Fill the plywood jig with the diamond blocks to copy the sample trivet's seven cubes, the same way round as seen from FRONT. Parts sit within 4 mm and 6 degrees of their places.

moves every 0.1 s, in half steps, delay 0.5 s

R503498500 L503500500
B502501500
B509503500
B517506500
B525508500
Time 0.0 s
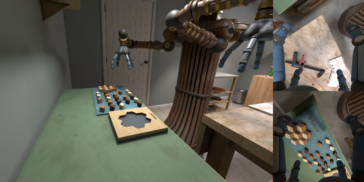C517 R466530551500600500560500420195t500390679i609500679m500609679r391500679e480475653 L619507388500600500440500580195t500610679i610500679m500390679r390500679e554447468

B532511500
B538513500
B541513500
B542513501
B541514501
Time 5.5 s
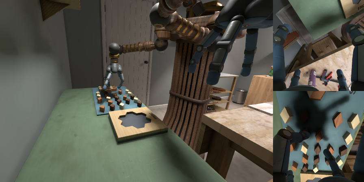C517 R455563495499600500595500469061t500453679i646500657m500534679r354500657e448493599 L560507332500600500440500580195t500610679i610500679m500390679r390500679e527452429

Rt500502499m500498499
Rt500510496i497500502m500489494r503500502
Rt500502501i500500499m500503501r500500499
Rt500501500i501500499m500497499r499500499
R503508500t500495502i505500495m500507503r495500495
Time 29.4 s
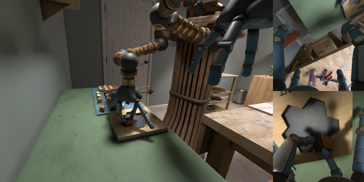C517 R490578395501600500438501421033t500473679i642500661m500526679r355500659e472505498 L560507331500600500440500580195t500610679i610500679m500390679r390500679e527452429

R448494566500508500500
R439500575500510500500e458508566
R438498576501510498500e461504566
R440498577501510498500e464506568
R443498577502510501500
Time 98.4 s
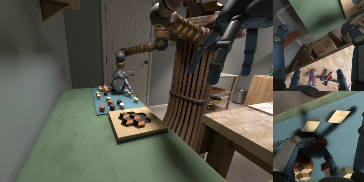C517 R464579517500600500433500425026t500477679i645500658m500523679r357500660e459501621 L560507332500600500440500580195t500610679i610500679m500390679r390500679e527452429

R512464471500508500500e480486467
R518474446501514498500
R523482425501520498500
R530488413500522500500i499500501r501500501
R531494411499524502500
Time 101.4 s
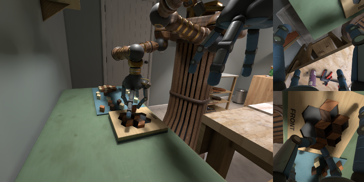C517 R496568413500600501401500515026t500477679i637500665m500522679r363500665e461500511 L560507331500600500440500580195t500610679i610500679m500390679r390500679e527452429

R500498507
hold
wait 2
R500502503500500497500
R498508503
R496516505498500499500
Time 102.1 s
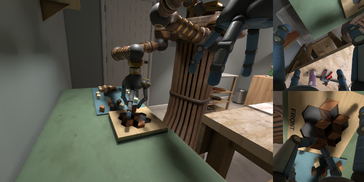C517 R496568414500600500401500514026t500477679i637500665m500522679r363500665e461500512 L560507331500600500440500580195t500610679i610500679m500390679r390500679e527452429

R498522503
R499524502
R500522500
R503520502e504508498
R506518502e504506498
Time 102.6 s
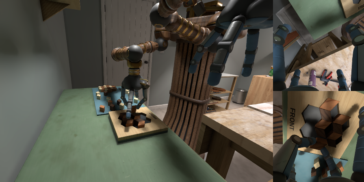C517 R496569414501600500401501514026t500477679i637500665m500522679r363500665e461501512 L560507331500600500440500580195t500610679i610500679m500390679r390500679e527452429

R503512502e504508498
R502508504m500499500e502506497
R500504503t500501500
Rt500499500m500501500
Rt500498500
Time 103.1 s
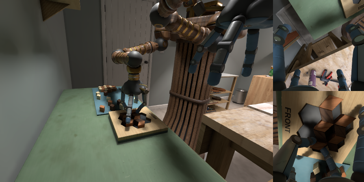C517 R496576414501600500401501514026t500477679i637500665m500522679r363500665e462505513 L560507331500600500440500580195t500610679i610500679m500390679r390500679e527451429

Rt500497500m500502500
Rm500503500
Ri502500499r498500499
Ri505500496r495500496
Ri506500495r494500495
Ri506500495
Rr495500496
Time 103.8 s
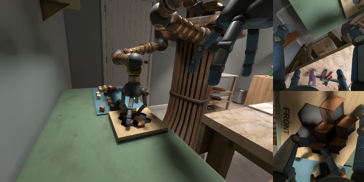C517 R496578414501600499401501514029t500475679i637500665m500524679r363500665e462506513 L560507331500600500440500580195t500610679i610500679m500390679r390500679e527452429

Rr495500496
Ri501500499
R500494503t500498500m500503500
R500474503t500497500r498500498
R499456504
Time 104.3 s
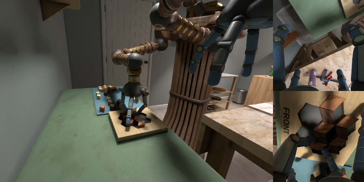C517 R496578414501600499401501514033t500474679i643500660m500526679r359500662e462506513 L560507331500600500440500580195t500610679i610500679m500390679r390500679e527452429

R491458508i502500498
R480468517
R457482530e480488530
R439494545i503500497e475492544
R430500550e474500555
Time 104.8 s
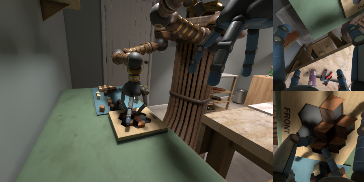C517 R496576414501600499401501514037t500472679i644500659m500528679r356500659e462505513 L560507331500600500440500580195t500610679i610500679m500390679r390500679e527452429

R429500552502500501500e477502555
R429500552e479500552
R432502551e481500553
R437508548e484502548
R444512541
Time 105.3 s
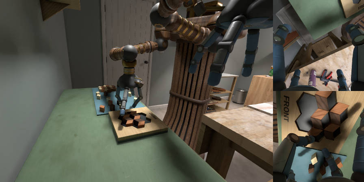C517 R487569420501600499401501514039t500471679i644500660m500529679r356500659e457501520 L560507331500600500440500580195t500610679i610500679m500390679r390500679e527452429

R461514528
R477514518
R491508508500498503500
hold
hold
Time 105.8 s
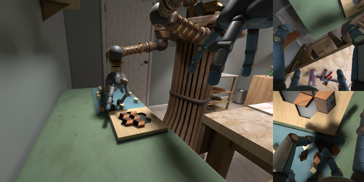C517 R468570433501600500401501514039t500471679i644500660m500529679r356500659e450501537 L560507332500600500440500580195t500610679i610500679m500390679r390500679e527451429

hold
hold
R500506500500502500500
R500516500
R500522503
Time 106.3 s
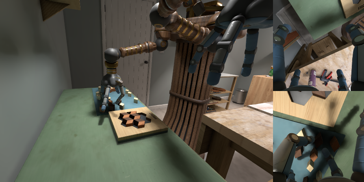C517 R461573438500600500401500513039t500471679i644500660m500529679r356500659e449503542 L560507332500600500440500580195t500610679i610500679m500390679r390500679e527451429

R502522504
R503516502
R502508501
hold
hold
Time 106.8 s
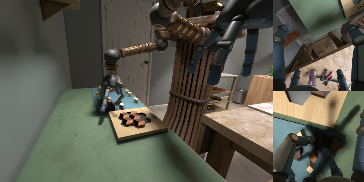C517 R461576437500600500401500514039t500471679i644500660m500529679r356500659e450504541 L560507332500600500440500580195t500610679i610500679m500390679r390500679e527452429

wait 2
Rt500503500i502500498m500497500r498500498
Rt500505500m500495500
Rt500505500m500495500
Rt500505500m500494500
Rt500505500m500494500
Rt500504498m500494497r498500498
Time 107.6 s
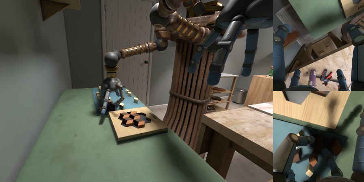C517 R461579438500600500401500514039t500471679i644500660m500529679r356500659e450506541 L560507332500600500440500580195t500610679i610500679m500390679r390500679e527452429

Rt500508495i499500500m500489493r501500501
R502500501t500511493i495500504m500483490r505500504
R502498501t500511494i493500506r508500506
R502486501i494500504r509500507e499490494
R502472501i496500503r508500506e496482495
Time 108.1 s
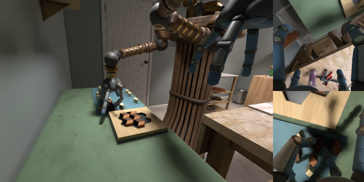C517 R461579438500600500401500514026t500477680i643500661m500523680r357500660e450506541 L560507332500600500440500580195t500610679i610500679m500390679r390500679e527452429

R502458501i496500503r508500505e496480495
R503452502i494500504r504500503e496480495
R506456499500496500500i497500502r504500502e497478490
R514466495500490500500r504500502
R526474489501478498500i499500500r502500501
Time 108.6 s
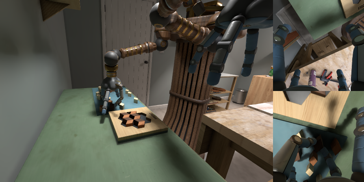C517 R461577437500600500401500514024t500479678i633500668m500522678r365500667e450505541 L560507332500600500440500580195t500610679i610500679m500390679r390500679e527451429

R535480484501470498500i499500500r504500502
R540488480500466500500i498500501r505500502
R540492480500464500500i495500503
R542496481500464500500i494500503r505500502e508492469
R542498481500464500500i496500502r505500502e508488469
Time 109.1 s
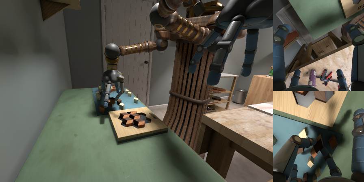C517 R463566437500600500400500508024t500479678i628500671m500522678r374500673e449499541 L560507332500600500440500580195t500610679i610500679m500390679r390500679e527452429

R542498481500464500500
R539498482498464499500i497500501
R539500482498464499500
R540498483500464500500
R542498481500464500500i497500501
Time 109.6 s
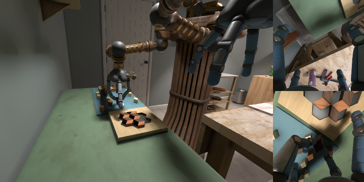C517 R474564431500600500403500474024t500479678i622500675m500522678r381500675e450497533 L560507332500600500440500580195t500610679i610500679m500390679r390500679e527452429

R542500481500464500500e514496468
R538506483500468500500e512496474
R531510486498472499500
R522512491498480499500
R515512496500488500500
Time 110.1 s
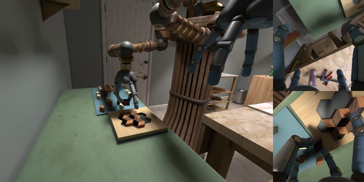C517 R485564425500600500419500442024t500479678i618500676m500522678r384500676e453496525 L560507332500600500440500580195t500610679i610500679m500390679r390500679e527452429

R507508500499494502500
hold
hold
hold
R500500503
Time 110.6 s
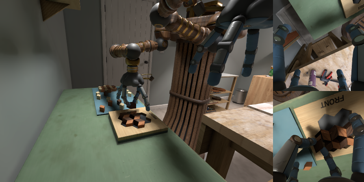C517 R493567421501600500436501423024t500479678i616500677m500522678r384500677e456495518 L560507331500600500440500580195t500610679i610500679m500390679r390500679e527452429

R500504503501498498500
R498508503
R499510502
R500510503
R503510502
R503508500
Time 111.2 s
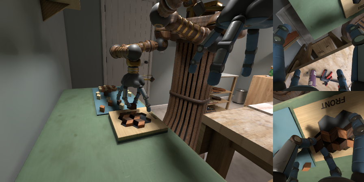C517 R494568420500600500438500422024t500479678i616500677m500522678r384500677e457496518 L560507331500600500440500580195t500610679i610500679m500390679r390500679e527451429

R503508500
R502508501
R502508501
R502508501
R500508503
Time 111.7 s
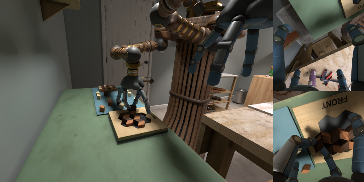C517 R494571421501600501439501421024t500479678i616500677m500522678r384500677e457498518 L560507331500600500440500580195t500610679i610500679m500390679r390500679e527451429

R500506503
R500506503
R502508504e501502498
R502510504e501502498
R500508503
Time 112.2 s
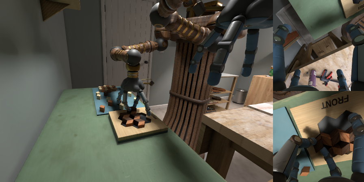C517 R494574420501600501438501421024t500479678i616500677m500522678r384500677e458500518 L560507331500600500440500580195t500610679i610500679m500390679r390500679e527451429

R500508503
R500506503t500506497m500492496
Rt500499500m500499500
Rm500501500
Rt500499500m500502500
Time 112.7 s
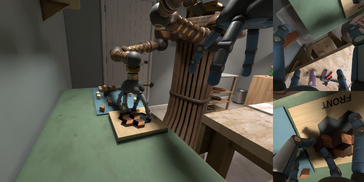C517 R494577420501600501438501421024t500479678i616500677m500522678r384500677e458500518 L560507331500600500440500580195t500610679i610500679m500390679r390500679e527452429

Rt500498500m500502500
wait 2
Rt500499500i512500494m500501500r488500494
Rt500499500i520500489m500502500r480500489
Rt500499500i520500488r480500488
Ri516500489r484500489
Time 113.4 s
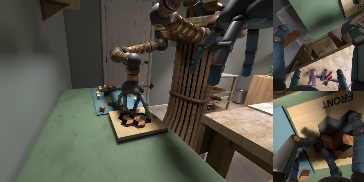C517 R494578420501600501438501421029t500476678i616500677m500524678r384500677e458501518 L560507331500600500440500580195t500610679i610500679m500390679r390500679e527452429

Ri511500491r489500491
Ri508500494r493500494
R500486503t500497500m500503500r496500496
R500462503
R497452508i501500499r498500499
R488462513500498500500
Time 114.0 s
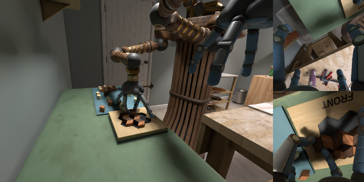C517 R494578420501600501438501421033t500474678i638500665m500526679r362500664e458501518 L560507331500600500440500580195t500610679i610500679m500390679r390500679e527452429

R471476526500494500500e485482524
R452490544500492500500e477486545
R441498556500490500500
R436498559500488500500
R436498559500488500500
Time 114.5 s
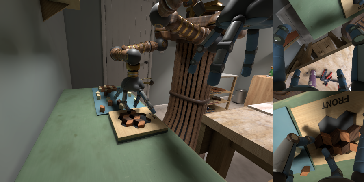C517 R493572421500600500439501421038t500471678i645500658m500529679r354500658e457499518 L560507331500600500440500580195t500610679i610500679m500390679r390500679e527452429

R436498559500490500500e481498563
R436500559500490500500e483492560
R434502558502490501500e486494559
R438506556502490501500e490502557
R445510551500490500500e493504550
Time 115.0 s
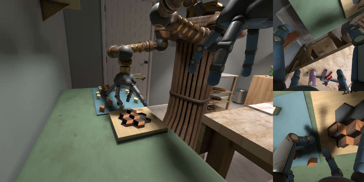C517 R480569432500600500445500416039t500471678i646500658m500529679r354500657e451496532 L560507332500600500440500580195t500610679i610500679m500390679r390500679e527452429

R457514540500492500500
R474514525
R488510513502498501500
hold
hold
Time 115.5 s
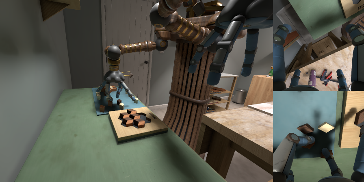C517 R462570448500600500455500411039t500471678i646500658m500529679r354500657e446495552 L560507332500600500440500580195t500610679i610500679m500390679r390500679e527451429

R502498501
hold
R502504501
R502512501
R502518501500502500500
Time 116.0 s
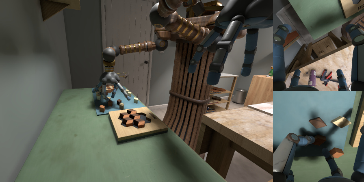C517 R455573455500600500459500409039t500471678i646500658m500529679r354500657e445496558 L560507332500600500440500580195t500610679i610500679m500390679r390500679e527451429

R502522501
R502520501
R502512501
R502504501
hold
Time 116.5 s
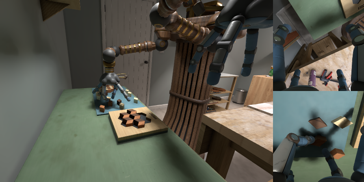C517 R454575455500600500458500409039t500471678i646500658m500529679r354500657e445497558 L560507332500600500440500580195t500610679i610500679m500390679r390500679e527452429

hold
hold
hold
hold
R503498500
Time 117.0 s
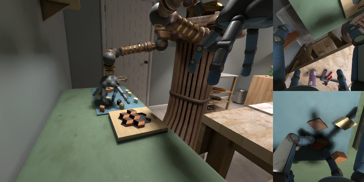C517 R454579455500600500458500409039t500471678i646500658m500529679r354500657e446500558 L560507332500600500440500580195t500610679i610500679m500390679r390500679e527451429

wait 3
Rt500504500m500496500
hold
Rt500504500m500495500
Rt500504500m500495500
Rt500504500m500495500
Rt500504500m500496500
Rt500501499i498500502m500497498r502500501
Ri495500504r503500503
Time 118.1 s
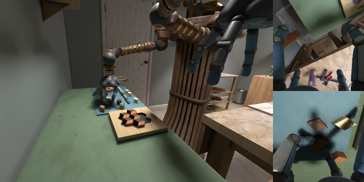C517 R455579454500600500458500409033t500474679i646500658m500527679r354500657e446500558 L560507332500600500440500580195t500610679i610500679m500390679r390500679e527452429

R502492501i494500505r505500504
R502480501i495500504m500499499r506500505e498488496
R502466501t500502499i496500503m500498499r503500503e496480495
R502454501e496478495
R507452498500502500500e497478490
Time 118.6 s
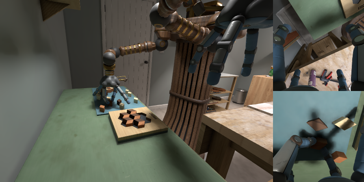C517 R455579454500600500458500409026t500477679i645500658m500523679r355500659e446500558 L560507332500600500440500580195t500610679i610500679m500390679r390500679e527451429

R513460490500506500500e499484484
R528470476500516500500e502492467
R544478461500526500500e507500448
R557486450500532500500i499500501e509500437
R562490447500534500500
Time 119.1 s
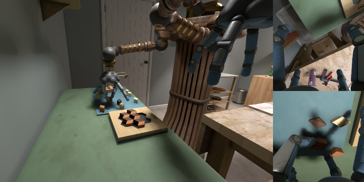C517 R455571454500600500458500409027t500477678i638500664m500523678r362500664e445496558 L560507332500600500440500580195t500610679i610500679m500390679r390500679e527452429

R561494448500534500500
R561498448500534500500
R561500448498534499500e520506433
R561498448498534499500
R561498448500534500500
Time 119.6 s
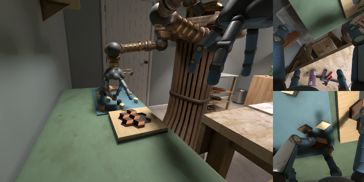C517 R465565445500600500439500421027t500477678i638500664m500523678r361500664e446493549 L560507332500600500440500580195t500610679i610500679m500390679r390500679e527452429

R562498447499534502500
R559498447497534500500e529506437
R558498449497534500500e531502438
R560498450500534500500e535504436
R561498448500534500500e539504434
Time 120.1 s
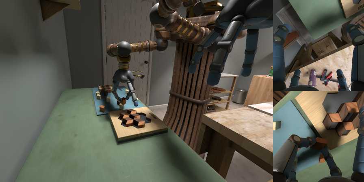C517 R482564430500600501416501446027t500477678i637500665m500523678r361500664e451494531 L560507332500600500440500580195t500610679i610500679m500390679r390500679e527452429

R559498447497534500500
R558498449497534500500
R557502453497532500500
R552508457497530500500e541508451
R542512467498524499500e534504461
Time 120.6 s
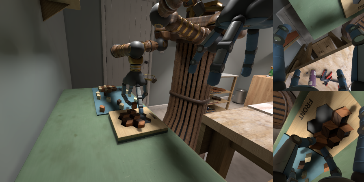C517 R499564414500600501403501478026t500477678i637500665m500523678r361500664e460496512 L560507332500600500440500580195t500610679i610500679m500390679r390500679e527452429

R527514480500514500500
R513510492499506502500
R506504499497502500500
R500498503
hold
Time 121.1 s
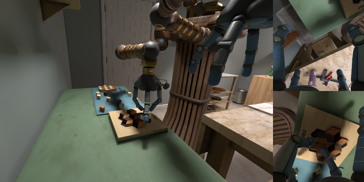C517 R514566400500600500400500509026t500477678i637500665m500523678r361500664e471497497 L560507331500600500440500580195t500610679i610500679m500390679r390500679e527452429

hold
hold
hold
hold
R499498504
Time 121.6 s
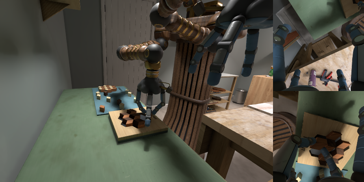C517 R517568398500600500401500514026t500477678i637500665m500523678r361500664e475498493 L560507331500600500440500580195t500610679i610500679m500390679r390500679e526452429

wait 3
R499504504500502500500
R498510506498502499500
R496516505
R496520502
R499524502
R500524503
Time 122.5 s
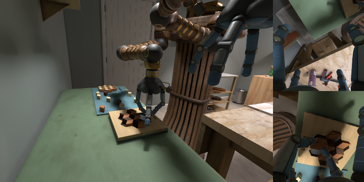C517 R517568398500600500401500514026t500477678i637500665m500523678r361500664e474498493 L560507331500600500440500580195t500610679i610500679m500390679r390500679e527452429

R503522502
R504518501
R504512501
R502506501m500499500r499500499
R500502503t500501500
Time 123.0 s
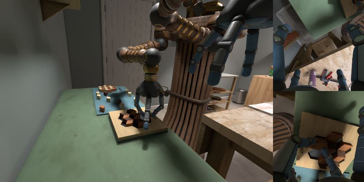C517 R516573398501600500401501515026t500477678i637500665m500523678r361500664e474502494 L560507331500600500440500580195t500610679i610500679m500390679r390500679e527452429

Rt500499500m500501500r499500500
Rt500498500
Rt500497500m500502500
Rt500498500m500502500
Ri502500498r498500499
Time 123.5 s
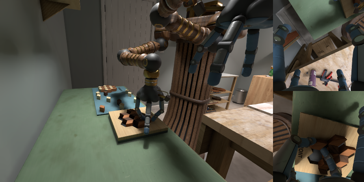C517 R516578398501600499401501515027t500477678i637500665m500523678r361500664e475504494 L560507331500600500440500580195t500610679i610500679m500390679r390500679e527452429

Ri505500496m500502500r496500497
Ri507500495r495500496
Rt500499500i506500495r496500496
Ri504500497
R500494503t500497500m500503500r498500498
R500476503r497500497e499482494
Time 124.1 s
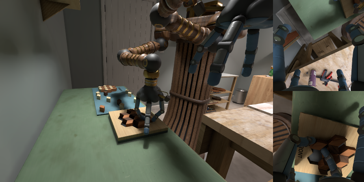C517 R516578398501600499401501515032t500474678i637500665m500525679r360500663e475504494 L560507331500600500440500580195t500610679i610500679m500390679r390500679e527452429

R499456504r497500497
R493456512500502500500r495500496
R484468525i500500499r497500497
R467484548500504500500
R453494567500508500500i501500499r495500496e454504558
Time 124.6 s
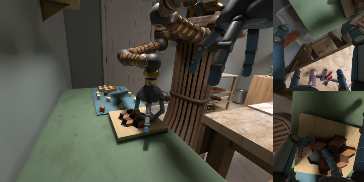C517 R516578398501600499401501515035t500473678i646500658m500527679r359500662e475504494 L560507331500600500440500580195t500610679i610500679m500390679r390500679e527452429

R445498577501510498500r497500497e450506570
R443498580503510500500e455506571
R446500579503508500500r495500496e458510576
R444498578503508500500r495500496e463512577
R443498580502510501500e465508576
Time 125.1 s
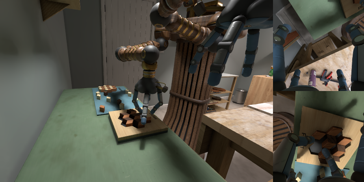C517 R512569403500600499401500517039t500471678i645500658m500529679r359500662e470501500 L560507331500600500440500580195t500610679i610500679m500390679r390500679e526451429

R443500580502510501500r496500497e467504580
R444500578503508500500e472504581
R443498577503508500500e476504579
R443500577501510498500e479502582
R445504577501510498500
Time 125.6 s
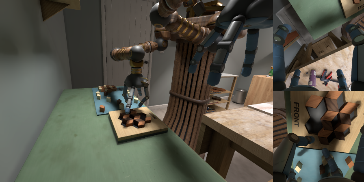C517 R497569424500600499403501525039t500471678i646500657m500529679r358500661e457503521 L560507331500600500440500580195t500610679i610500679m500390679r390500679e527451429

R449508572502508501500
R456512562502508501500
R470514543e497504540
R484514525
R493506512502502501500
